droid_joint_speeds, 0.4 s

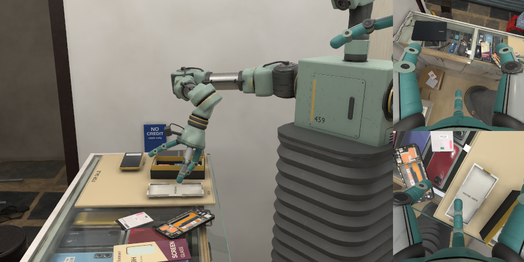R joints 81 64 -86 137 -152 106 -14, 427 -294 91, 38 -7 -92, -56 -81 -16, 107, tips 0 -63 147, 98 56 127, -7 4 147. L joints 112 65 -57 110 -116 109 -65, 475 297 471, 68 -34 -65, -4 -90 43, 142, tips 0 82 147, 71 -41 147, -71 -41 147. Torso joints 417. Base. Camera 1065 596 552, -59 -75 -29, -78 62 0

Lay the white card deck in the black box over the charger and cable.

[0.03, -0.04, 0.03, -0.18, 0.23, 0.00, -0.15, 0.20, 0.000, -0.018, 0.000, -0.092, -0.054, 0.050, -0.128, 0.075, 0.004, 0.00, 0.00, 0.00, 0.00, 0.00, 0.00, 0.00, 0.00, 0.000, 0.000, 0.000, 0.000, 0.000, 0.000, 0.000, 0.000, 0.000, 0.000, 0.000, 0.000, 0.000]
